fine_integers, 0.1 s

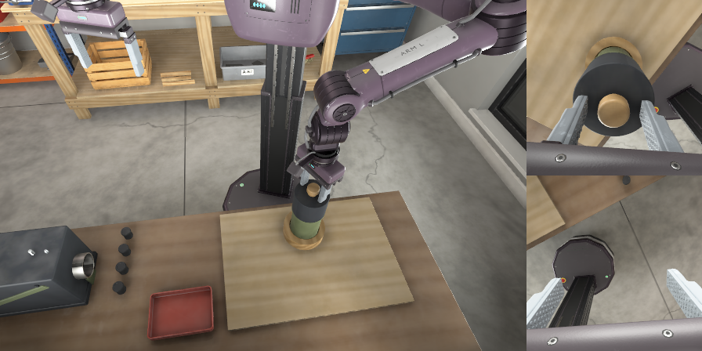R 407 -293 497, 0 0 -100, 0 -100 0, 110. L 426 167 235, 0 0 -100, -64 -77 0, 56. Base. Camera 901 136 860, -61 -13 -78, -22 97 2
40699,-29327,49717,-31409,5,25,11000,42616,16703,23494,29498,-10737,12,5562,0,0,0

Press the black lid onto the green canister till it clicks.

40682,-29323,49716,-31420,6,18,11000,42696,16744,25930,29505,-10749,16,5562,12,-14,-3
